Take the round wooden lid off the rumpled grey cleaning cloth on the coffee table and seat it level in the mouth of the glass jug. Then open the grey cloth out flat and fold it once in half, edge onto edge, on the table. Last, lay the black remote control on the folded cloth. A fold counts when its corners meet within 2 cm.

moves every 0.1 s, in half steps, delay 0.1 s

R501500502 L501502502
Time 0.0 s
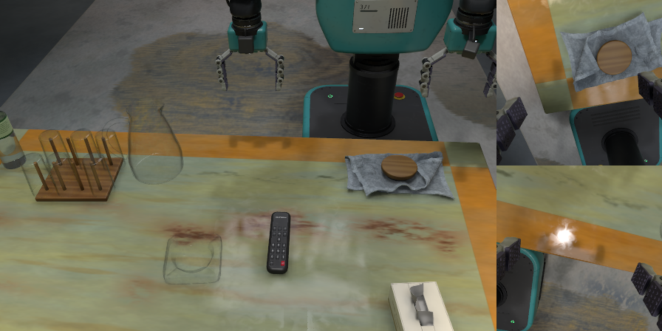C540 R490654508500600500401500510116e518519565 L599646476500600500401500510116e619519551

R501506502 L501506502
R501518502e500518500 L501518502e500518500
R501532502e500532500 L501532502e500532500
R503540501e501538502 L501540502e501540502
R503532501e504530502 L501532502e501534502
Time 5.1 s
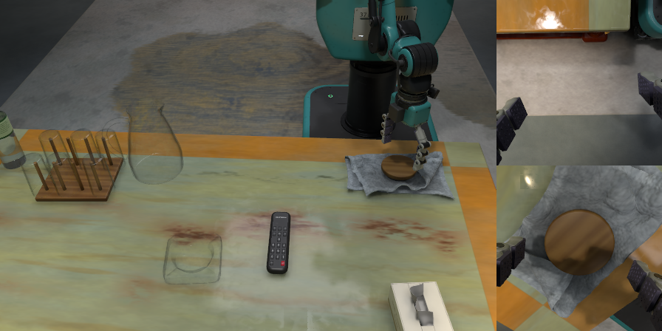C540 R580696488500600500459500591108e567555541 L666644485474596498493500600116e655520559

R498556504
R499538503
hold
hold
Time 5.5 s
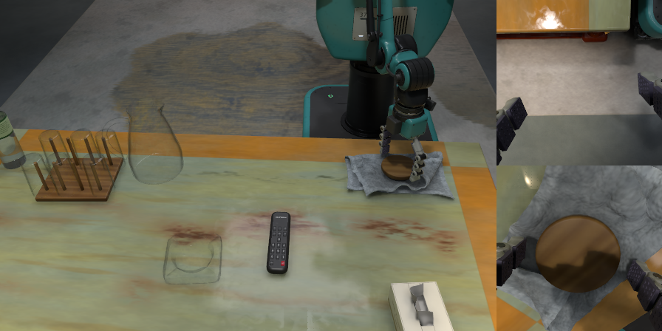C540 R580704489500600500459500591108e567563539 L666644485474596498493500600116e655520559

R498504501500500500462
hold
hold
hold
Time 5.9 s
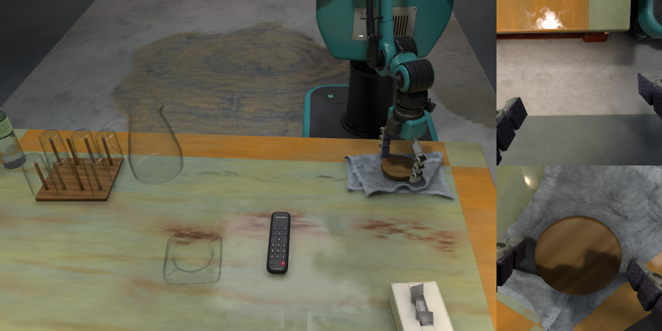C540 R580704489500600500459500591103e567564539 L666644485474596498493500600116e655520559

hold
hold
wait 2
R499482503
R497460502
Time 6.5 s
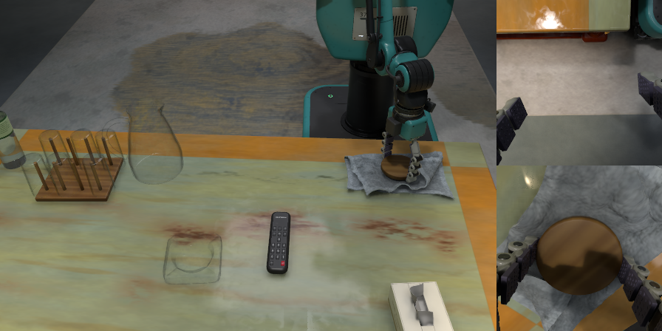C540 R580704489500600500459500591086e567564539 L666644485474596498493500600116e655520559

R479432503
R455412505501498497500
R418410510
R388418514
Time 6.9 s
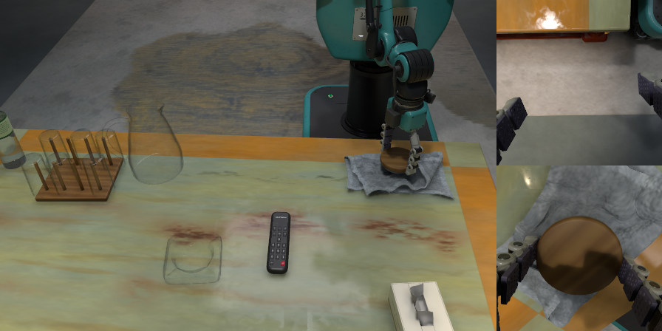C540 R578696489500600500459500591086e565556541 L666644485474596498493500600116e655520559

R366428515500500500500
R357434516
R353436518
R353436518
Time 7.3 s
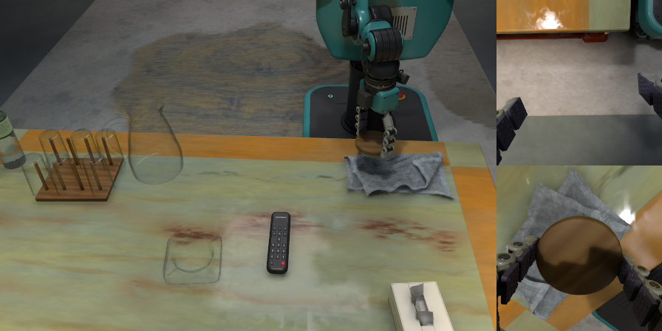C540 R560684491501600500458500591086e554544544 L666644485474596498493500600116e655520559

R353436518
R352436519
R353436518
R353436518
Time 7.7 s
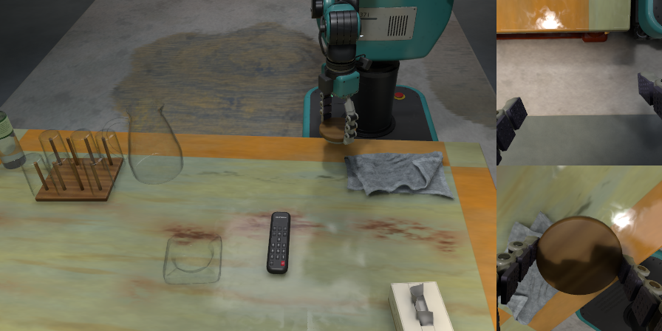C540 R538674493501600500458500591086e541536550 L666644485474596498493500600116e655520559

R353436518
R353438518
R353438518
R353436518
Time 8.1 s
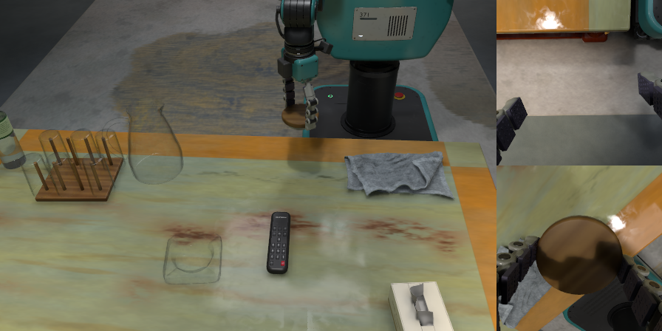C540 R515664495501600501458500591086e530529557 L666644485474596498493500600116e655520559

R352436516
R352438516
R351442517
R349448518
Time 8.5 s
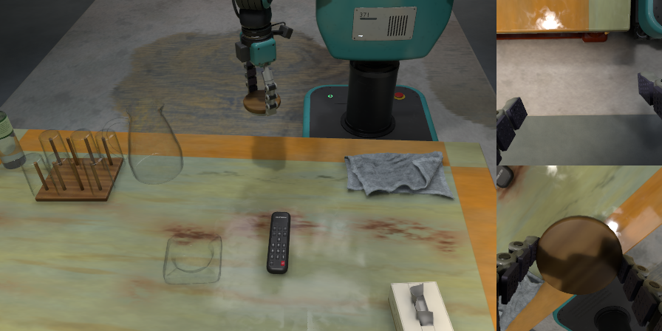C540 R493654497501600501458500591086e521525564 L666644485474596498493500600116e655520559

R347456519
R344466519
R343476520
R343486520
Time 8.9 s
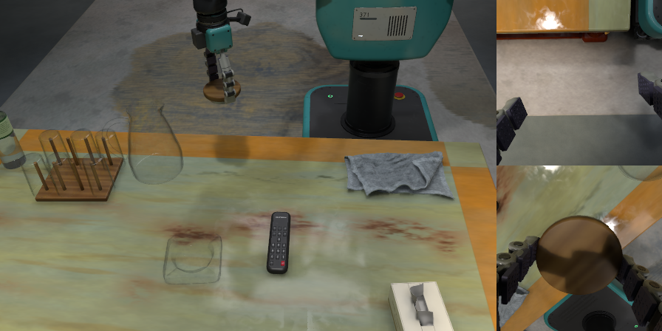C540 R470647500501600501458500591086e513524569 L666644485474596498493500600116e655520559

R341494521
R343502520
R344504519
R355506517
